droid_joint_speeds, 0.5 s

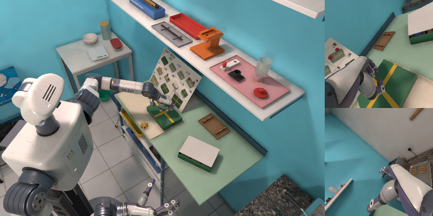R joints 9 16 -14 141 12 -49 98, 500 -82 428, 50 87 3, 86 -50 8, 96, tips 15 -12 123, 21 106 124, 4 106 125, -13 107 122, -28 104 102. L joints -44 54 36 103 53 -43 15, 376 593 96, 6 1 -100, -95 -32 -7, 7, tips 17 -31 106, 18 -63 107, 6 -43 74, -10 -40 66, -22 -39 59. Torso joints 889. Camera 562 -422 1248, -14 66 -74, 98 22 1

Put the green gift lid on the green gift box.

[0.00, 0.00, 0.00, 0.00, 0.00, 0.00, 0.00, 0.00, 0.000, 0.000, 0.000, 0.000, 0.000, 0.000, 0.000, 0.000, 0.000, 0.000, 0.000, 0.000, 0.000, 0.000, 0.000, 0.01, -0.09, -0.04, -0.19, 0.02, 0.15, -0.10, 0.92, 0.000, 0.000, 0.000, 0.000, 0.000, 0.000, 0.000, 0.000, 0.000, 0.000, 0.000, 0.000, 0.000, 0.000, 0.000, 0.000]
